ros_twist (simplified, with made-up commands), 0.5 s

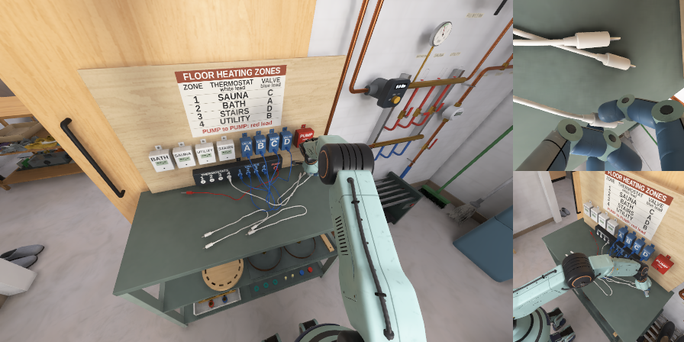R 639 -318 34, 19 -39 -90, 38 -82 44, 18, tips 0 27 100, 11 2 133, -12 3 134. Base. Camera 53 186 685, 72 -21 -66, -28 -96 0

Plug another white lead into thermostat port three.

twist: {linear: {x: -0.086, y: 0.066, z: 0.080}, angular: {x: 0.02, y: 0.01, z: 0.20}}
gripper: {position: 0.004}
thumb: {thumb_x: 0.000, thumb_y: 0.000, thumb_z: 0.000}
index: {index_x: 0.000, index_y: 0.000, index_z: 0.000}
middle: {middle_x: 0.000, middle_y: 0.000, middle_z: 0.000}
cmd_vel: {linear: {x: 0.000, y: 0.000}, angular: {z: 0.000}}
